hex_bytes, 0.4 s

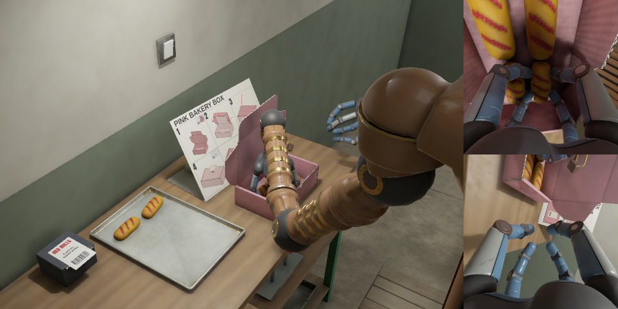R 372 935 1504, -82 56 14, -27 -58 77, 42, tips 0 -31 179, 30 0 179, 0 30 179, -30 0 179. L 149 1071 1284, 7 99 -11, 98 -5 18, 55, tips 0 38 179, 37 0 179, 0 -37 178, -38 0 179. Base. Camera 1936, 0 57 82, 100 0 0

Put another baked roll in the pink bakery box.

800800800800800800C8F80080080080080080080080080080080080080A8007FB7F37EC8039D280089480A89580780F80176D817777802808800800800
